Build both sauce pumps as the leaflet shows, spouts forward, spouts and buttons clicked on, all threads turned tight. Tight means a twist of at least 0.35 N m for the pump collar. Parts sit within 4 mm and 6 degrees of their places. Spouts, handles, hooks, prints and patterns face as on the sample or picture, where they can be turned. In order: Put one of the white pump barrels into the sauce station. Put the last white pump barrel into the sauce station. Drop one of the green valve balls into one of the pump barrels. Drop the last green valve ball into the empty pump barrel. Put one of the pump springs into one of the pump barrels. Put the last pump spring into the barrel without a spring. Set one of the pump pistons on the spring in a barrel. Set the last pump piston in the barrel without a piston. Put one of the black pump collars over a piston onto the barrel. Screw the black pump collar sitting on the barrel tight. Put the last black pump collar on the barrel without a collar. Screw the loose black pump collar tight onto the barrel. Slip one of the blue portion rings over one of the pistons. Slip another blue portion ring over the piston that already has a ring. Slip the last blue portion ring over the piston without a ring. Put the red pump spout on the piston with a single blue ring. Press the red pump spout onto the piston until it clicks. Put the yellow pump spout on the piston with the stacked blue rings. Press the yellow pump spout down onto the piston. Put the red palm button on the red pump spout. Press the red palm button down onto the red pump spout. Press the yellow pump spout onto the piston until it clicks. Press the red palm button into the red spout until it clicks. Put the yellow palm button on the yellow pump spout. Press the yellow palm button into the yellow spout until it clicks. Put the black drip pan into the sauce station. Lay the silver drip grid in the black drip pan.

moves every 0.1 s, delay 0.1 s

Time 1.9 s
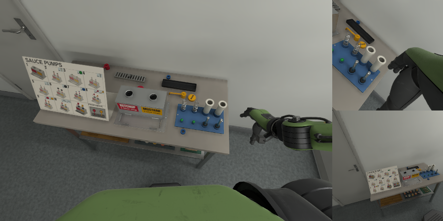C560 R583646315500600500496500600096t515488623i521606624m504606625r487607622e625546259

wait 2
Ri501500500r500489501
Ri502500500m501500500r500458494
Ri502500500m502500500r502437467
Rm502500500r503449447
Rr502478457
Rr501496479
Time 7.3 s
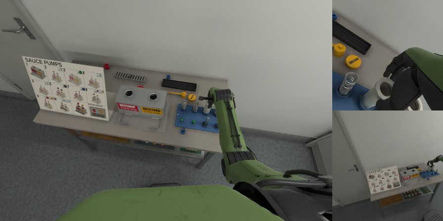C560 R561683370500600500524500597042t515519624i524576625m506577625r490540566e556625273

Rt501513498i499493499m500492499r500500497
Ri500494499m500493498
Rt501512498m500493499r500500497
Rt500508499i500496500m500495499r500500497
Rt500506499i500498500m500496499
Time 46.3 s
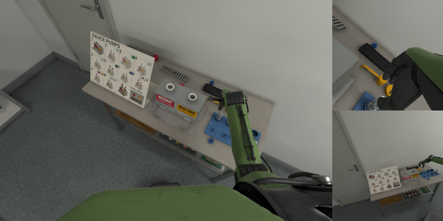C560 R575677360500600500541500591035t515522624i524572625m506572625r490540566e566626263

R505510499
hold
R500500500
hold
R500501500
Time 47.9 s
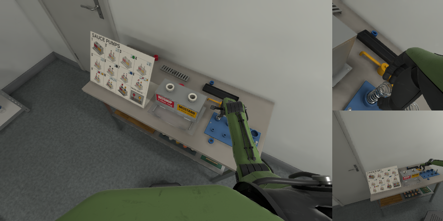C560 R578691359500600500540500592035t515522624i524572625m506572625r490540566e565626264

Rt501509498i499496499m500495498r500500499
Rt500501500i500498500m500498500r500501500
Rt501505499i499496499m500496499
Rt502520494i499487497m499487496r500500498
Rt504536484i497480493m499481491r500500497
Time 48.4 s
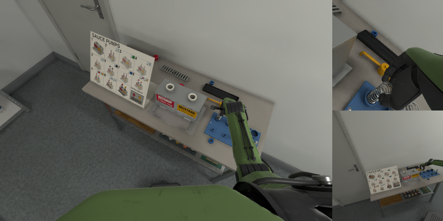C560 R578691359500600500540500592021t515529624i524565625m506565625r490541566e565626264

Rt505540480i497479492m499481491
Rm499481491r500500497
Rt504537481r500500497
Rt504535483i497480492m500482491
Rt503531486i497482493m502484493r500500497
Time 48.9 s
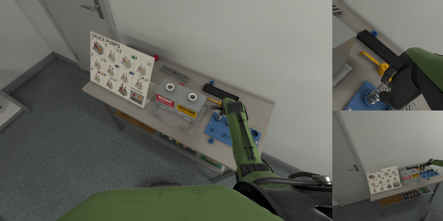C560 R578691359500600500540500592015t516532623i524563625m503562624r490541561e565626264

Rt502528488i497484494m503486493
Rt501526489i497485494m502487494r500501497
Rt501524490i497486495m501487494
Rt501522492i498487496m500488495r500501498
R499499500r500501498
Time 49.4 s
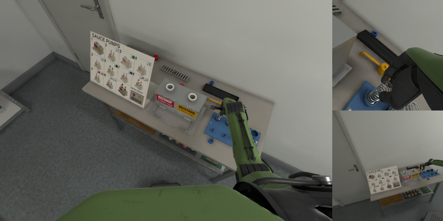C560 R578691359500600500540500592016t516532623i524563625m506563625r490541558e565626264

R499491500500501500500t501522492i498488496r500501499
R499482500m500489495r500501499
R498474503500501499500t501522492
R495470507501499499500t501523492m500488495
R488466517502494497500t501524491i497488496
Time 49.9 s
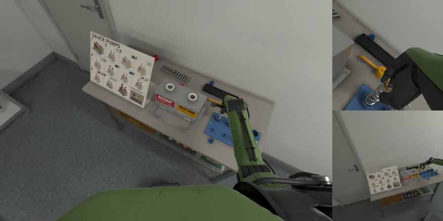C560 R577684359500600500541500591017t515531623i524562625m506563625r490543556e566626264

R481465524502489495500
R476464527502486495500
R472465526501486495500
R469464522501487497500
R466466518500488498500
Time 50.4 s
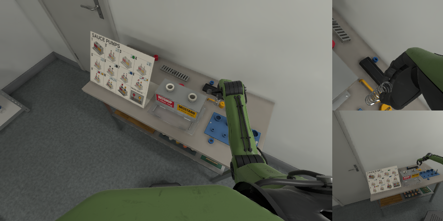C560 R566663373508600504519494598017t515531623i523562625m506563625r490543556e559624274

R462471514500488499500
R457476512500488501500
R453483510499488502500
R451489510499488502500
R450494511498488503500
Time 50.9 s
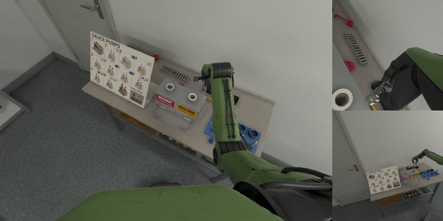C560 R543650380507600506497494600017t515531623i523562625m506563625r490543556e545621283

R450496513498489503500
R451496515498489503500
R451496516498490503500
R454499515497491503500
R459503513497492502500
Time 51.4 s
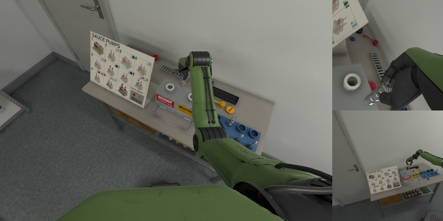C560 R517648388501600502477498597017t515531623i523562625m506563625r490543556e530613294

R472508508498494501500
R484511504
R493508501500499501500
hold
hold
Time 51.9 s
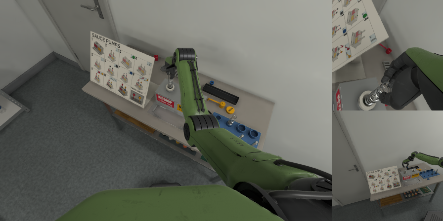C560 R506652391500600499470500595017t515531623i523562625m506563625r490543556e526610297

R500504501
R499508502
R500509502500500500500
R500509501
R500510500
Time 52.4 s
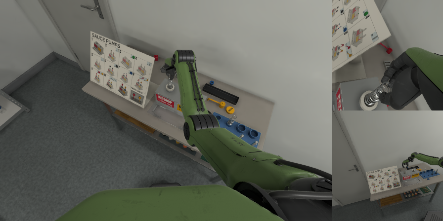C560 R506654391500600500470500595017t515531623i523562625m506563625r490543556e527609297

R500509500
R500505500t503524491m499487494
hold
R500500500
hold
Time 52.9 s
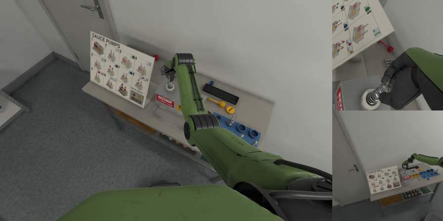C560 R506658391500600500470500595017t515531623i523562625m505563625r490543556e527609297

R500501499t502525490i498487495
R501508499501501500500t502526490
R501517499i498486495
R501524498501502501500m500487494
R500526499
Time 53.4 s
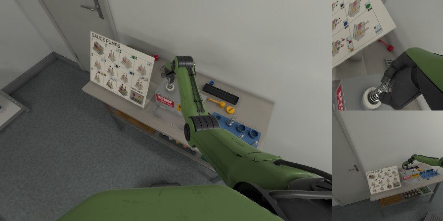C560 R506662391500600501471500596016t515531623i523562625m505563625r490543556e527610297

R500522499501501500500
R500514500
R500507500
hold
hold
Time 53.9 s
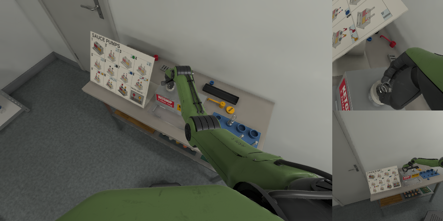C560 R506671391499600502472498596016t515531623i523562625m505562625r490543556e528610297

hold
Rt501514496i499493498m500493497
Rt500499500i500499500m500499500
Rt500499500i500501500m500501500
Rt500498500i500503500m500503500
Rt500498500i500504500m500504500
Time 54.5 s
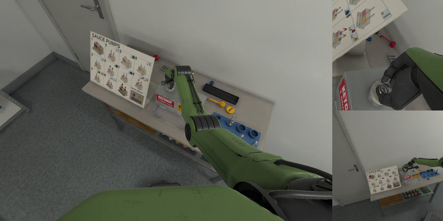C560 R506671391499600502472498596020t515528624i524563625m505563625r490543556e528610297

Rt500494500i500508500m500507500r500499503
Rt500494500m501506500r500498506
Rr500498507
Rr500499506
Rm500501500r500499504
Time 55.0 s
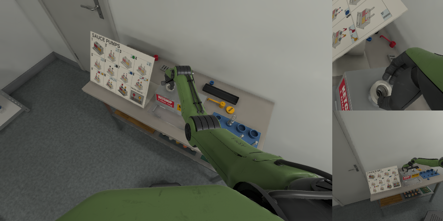C560 R506671391499600502472498596034t515522624i524572625m506571625r490541562e528610297

Rr500500503
hold
Rr500500501
Rt500500501
R501496500
R502487500
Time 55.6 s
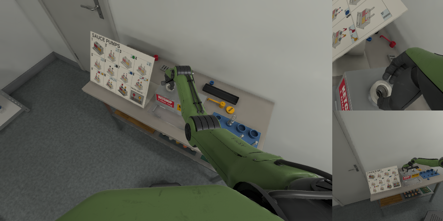C560 R506671391499600502472498596035t515522624i524572625m506572625r490540566e528610297

R510484496500502500500
R525487489499507501500
R538495483498510501500
R543501481498512501500
R545505480498513501500
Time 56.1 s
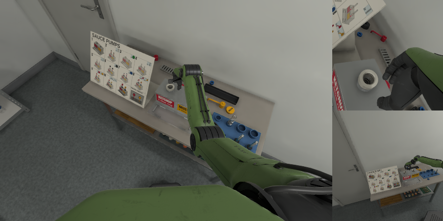C560 R520666385498600500486499599035t515522625i524572625m506572625r490540566e534618288

R545506479499513500500
R545506479499513500500
R546506480499514500500
R546506480499514500500
R546507480500514499500
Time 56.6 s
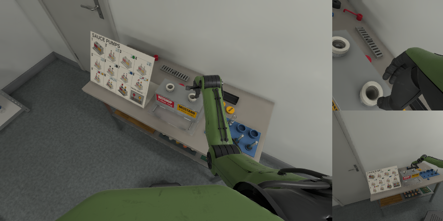C560 R545669373498600499512501599035t515522625i524572625m506572625r490540566e548625276

R546507480500514499500
R545507479500514499500
R545507479500514499500
R545507478500514499500
R545506478501514499500
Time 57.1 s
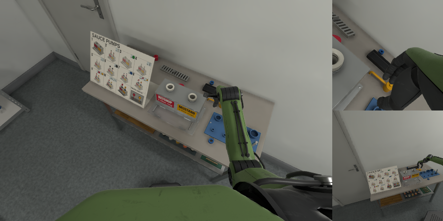C560 R567673363499600500535501594035t515522625i524572625m506572625r490540566e560627267

R545506478500514499500
R543506480500514499500
R539509482500512499500
R530512486499508499500
R518514491499504499500
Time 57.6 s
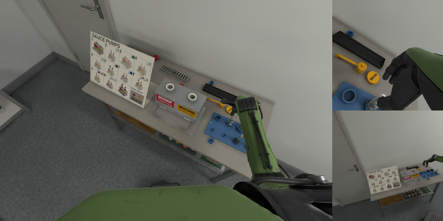C560 R590678352500600500558500582035t515522625i524572625m506572625r490540566e576624257

R508512495
hold
R501501500
hold
hold
R500506500500499500500
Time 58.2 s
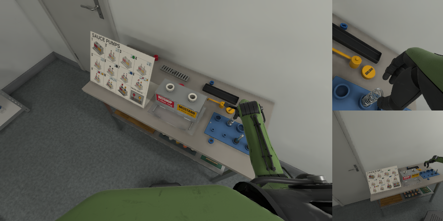C560 R593681350501600500559500581035t515522625i524572625m506572625r490540566e577624257

R500512500
R500517500500498500500
R500518501500498500500
R499516500500498500500
R499511500
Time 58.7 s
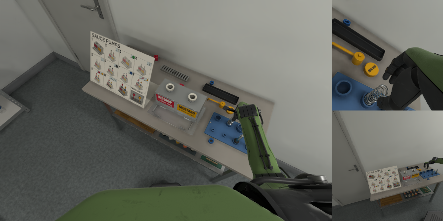C560 R593689351500600499556500583035t515522625i524572625m506572625r490540566e574625258

R500505500501499500500
hold
R500500500500500500500
R500500500
Rt500505500i500496500m500496500
Rt500511500i500488500m500488500
